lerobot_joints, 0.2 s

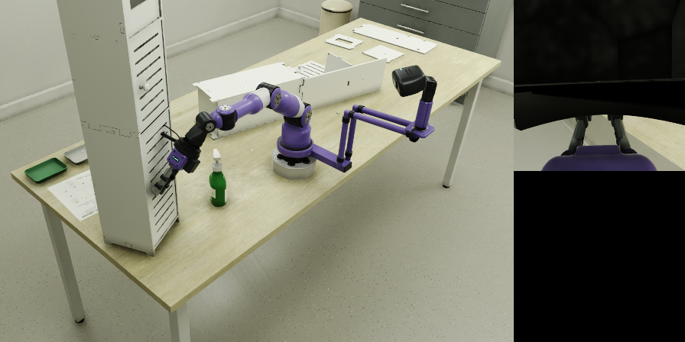R joints -9 47 43 30 51 53, 548 -2 211, 59 -22 -78, -79 -35 -50, 17. Camera 1178 879 1043, -61 -54 -59, -68 74 2
{"j1.pos": -9.3, "j2.pos": 46.6, "j3.pos": 43.4, "j4.pos": 29.8, "j5.pos": 51.0, "j6.pos": 52.7, "grip.pos": 21}

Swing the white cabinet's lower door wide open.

{"j1.pos": -8.9, "j2.pos": 43.7, "j3.pos": 48.4, "j4.pos": 25.7, "j5.pos": 49.4, "j6.pos": 53.1, "grip.pos": 17}
